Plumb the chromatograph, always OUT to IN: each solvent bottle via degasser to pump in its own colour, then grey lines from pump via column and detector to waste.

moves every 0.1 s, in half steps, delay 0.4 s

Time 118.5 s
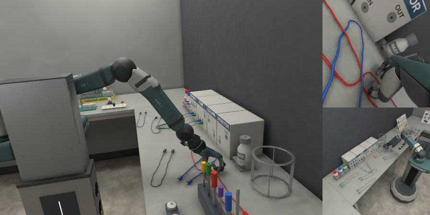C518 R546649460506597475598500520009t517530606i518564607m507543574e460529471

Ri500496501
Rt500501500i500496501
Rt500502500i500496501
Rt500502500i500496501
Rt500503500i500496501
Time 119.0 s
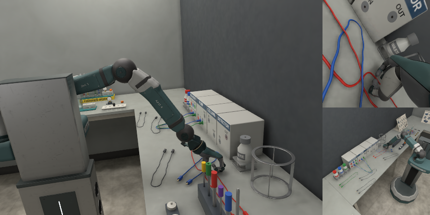C518 R547649460506597475598499520003t517534606i518560607m507543574e460529471

Rt500503500i500496500
Rt500503500i500496500
Rt500504500i500496500
Rt500504500i500496500
Rt500504500
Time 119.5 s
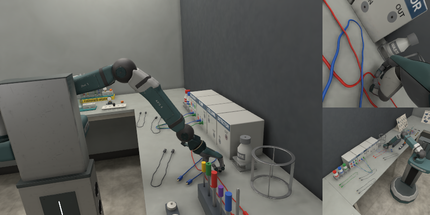C518 R547649460506597475598499520000t517537606i519554608m507543574e460529471

Rt501504497i501496498
Rt502512492i503489492m500500497
R498504498t503519486i504482486
R505486493t504521485i505481486m500500497
R510464488500502502500m500500497
R514446487500502500500t503520486i504482486m500500497
R510436490t502517489i503485489m500500497
R503426493t502513493i503489493m500500497
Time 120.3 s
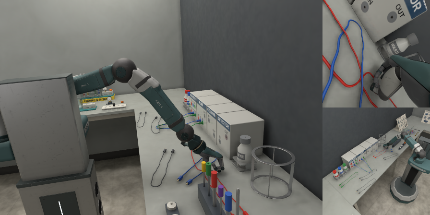C518 R546649460506597475598500520000t517539607i519552608m507543572e460529471

R496414499t502511494i502490494m500500497
R489406504m500500497
R483406507i502490493m500500497
R477408508
R473410507t502514491i503488491m500501498
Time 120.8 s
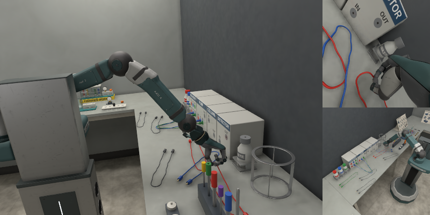C518 R549633458505597474598500519000t517539607i519552608m507543567e455517471

R467410508t502516490i503486490
R461412511500498502500t502518488i503484488
R458414512t503519487i504483487
R457416510t504521485i505481485
R455416511t504522484i505480484
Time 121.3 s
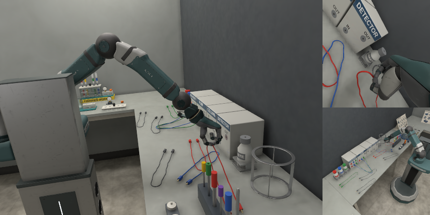C518 R543609460506597475598499519000t517539607i519552609m507544563e444499473

R457420510
R465434509
R475450507
R486472503t503521485i504482485m500501500
Rt503517489i504485489m500501499
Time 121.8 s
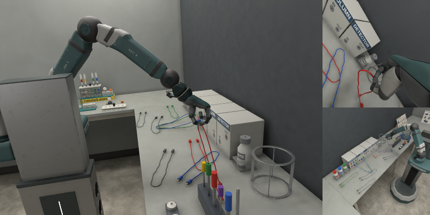C518 R532587463506597475598500520000t517540607i519552609m507544563e427485476

R500500500t502513492i503488492m500501498
Rt501511493i502490493m500500499
hold
Rm500500501
Rt501512493
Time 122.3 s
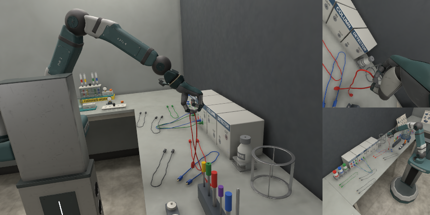C518 R527578464505597475598500520000t517539608i519552609m507545562e422481477

hold
hold
B504500500
B511500500
B521500500
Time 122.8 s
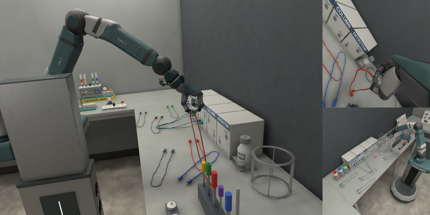C518 R527578464505597475598500520000t518539608i520552609m507545562e422481477

R499500504498498500500 B531500499
B540500499
B548500499
B555500499
B562500499
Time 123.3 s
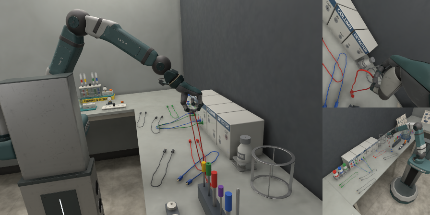C518 R527578469505597475598500521000t518539608i520552609m507546562e421481484

B566500498
B569500498
B572500498
B573500499
B572500498
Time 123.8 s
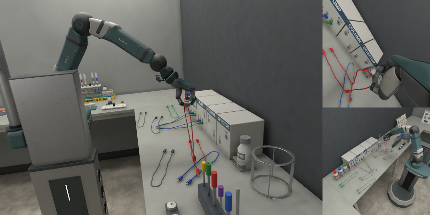C518 R522578496505597475598500521000t518539608i520552609m507546562e416481513

B570500498
B567500498
B562500499
B556500499
B549500499
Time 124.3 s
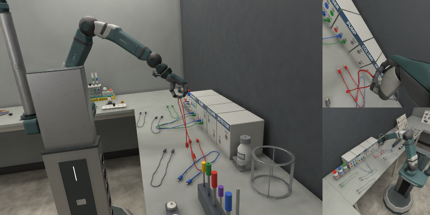C518 R516578533505597474598500520000t518539608i520552609m507546562e410481549

B542500499
B533500499
B523500500
B513500500
hold
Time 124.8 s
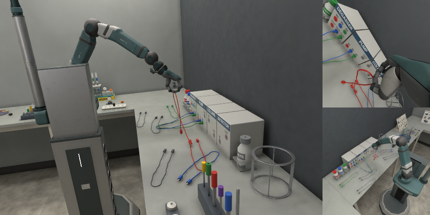C518 R512578561505597474598500520000t518539608i520552609m507546562e406481577

hold
hold
hold
hold
R481492518500498500500
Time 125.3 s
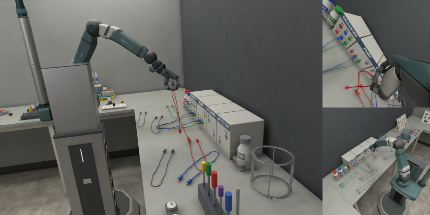C518 R510578569505597474598500520000t518539608i520552609m507546562e405481584

R464488535500494500500
R456508549500492500500
R461540554500490500500
R471568552500490500500
R477578549500490500500
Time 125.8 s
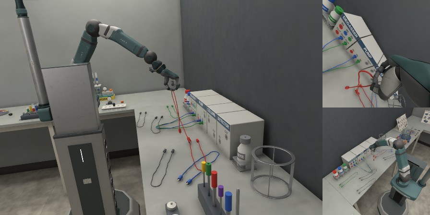C518 R508577572505597475598500521000t518539608i520552609m507546562e402479585

R477580549500490500500
R475578552500490500500
R472576554500488502500
R470572559500488500500
R467568561500488500500
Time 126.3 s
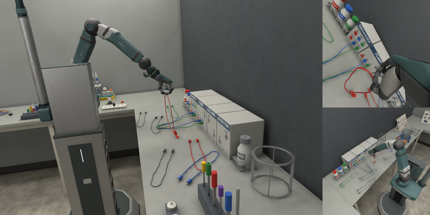C518 R500590584508597475596500529000t518539608i520552609m507546562e404480588

R465566564500486500500
R466564566500486500500
R464564566500486500500
R464564566500484500500
R463564564500484500500
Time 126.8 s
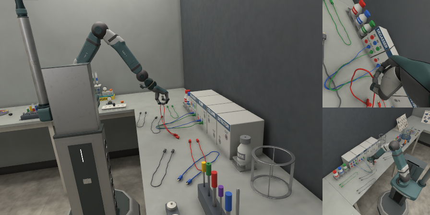C518 R492609598510597476592500540000t518539608i520552609m507546562e413486593

R468560559500486500500
R471558552502488500500
R474554544502490500500
R477550539500490500500
R480550534500492500500
